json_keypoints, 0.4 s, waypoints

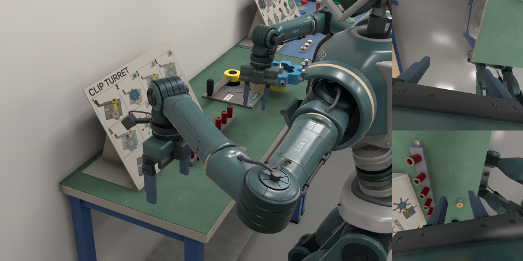R 367 -133 114, 1 16 -99, -94 -33 -6, 45. L 301 418 181, 1 0 -100, 0 -100 0, 110. Base. Camera -195 1113 798, 46 -74 -50, -85 -53 1
{"right": {"points": [365.8, -152.0, 232.6, 397.0, -122.0, 116.1, 336.2, -143.3, 112.2]}, "left": {"points": [300.2, 417.7, 300.7, 301.2, 352.5, 180.8, 301.1, 482.5, 180.6]}, "base": [0.0, 0.0, 0.000]}

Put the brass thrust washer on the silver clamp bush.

{"right": {"points": [348.5, -22.5, 179.2, 374.7, -4.7, 59.0, 321.8, -41.7, 59.3]}, "left": {"points": [300.2, 417.9, 300.8, 301.3, 352.6, 181.0, 301.2, 482.6, 180.7]}, "base": [0.0, 0.2, 0.000]}
